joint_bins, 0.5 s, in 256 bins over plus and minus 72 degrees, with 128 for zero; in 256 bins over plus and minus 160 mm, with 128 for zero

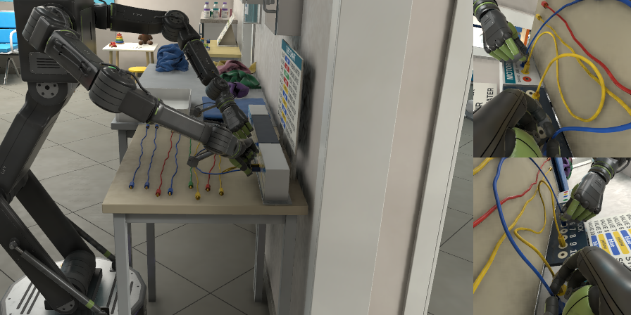R joints 62 46 -91 62 -22 34 42, 609 -244 33, 60 16 -79, 1 98 21, 0, tips 17 37 106, 19 54 108, 7 45 65, -10 41 58, -22 40 53. L joints 87 9 -133 67 20 0 36, 610 -19 36, 58 0 -81, 1 100 1, 0, tips 17 -36 106, 19 -54 108, 7 -44 66, -10 -42 58, -22 -41 52. Torso joints 466. Base. Camera 468 -1667 597, 6 94 -34, 100 -5 3

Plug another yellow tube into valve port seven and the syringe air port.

128 128 128 127 128 128 128 16 128 124 129 127 132 129 127 128 132 128 128 132 128 127 131 128 128 128 127 128 129 128 16 128 131 129 127 123 129 128 129 131 128 130 133 128 127 132 128 128 128 128
